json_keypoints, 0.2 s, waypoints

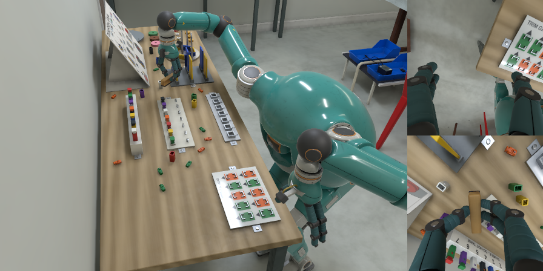R 345 -487 899, 0 0 -100, -48 87 0, 14, tips 0 -15 145, 12 15 147, -12 15 146. L 388 361 915, -1 0 -100, 0 -100 0, 126, tips 0 75 145, 12 -74 147, -12 -74 147. Base. Camera 883 767 1640, -38 -69 -61, -87 49 0
{"right": {"points": [344.5, -486.7, 1019.4, 353.1, -501.5, 899.4, 336.8, -472.0, 899.4], "thumb": [0.0, -15.5, 145.5], "index": [11.5, 15.3, 147.1], "middle": [-11.5, 15.4, 145.8]}, "left": {"points": [388.9, 360.7, 1034.5, 388.2, 288.0, 914.3, 387.9, 434.1, 914.8], "thumb": [0.0, 75.1, 145.4], "index": [11.5, -74.0, 146.6], "middle": [-11.5, -74.0, 146.6]}, "base": [0.0, 0.0, 0.000]}

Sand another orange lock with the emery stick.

{"right": {"points": [344.5, -486.9, 1019.4, 349.8, -495.6, 899.4, 340.2, -478.1, 899.4], "thumb": [0.0, 8.9, 134.0], "index": [11.5, -4.8, 139.0], "middle": [-11.5, -3.9, 137.5]}, "left": {"points": [388.8, 361.0, 1034.5, 388.2, 288.4, 914.2, 387.8, 434.5, 914.8]}, "base": [0.5, 5.6, -0.009]}
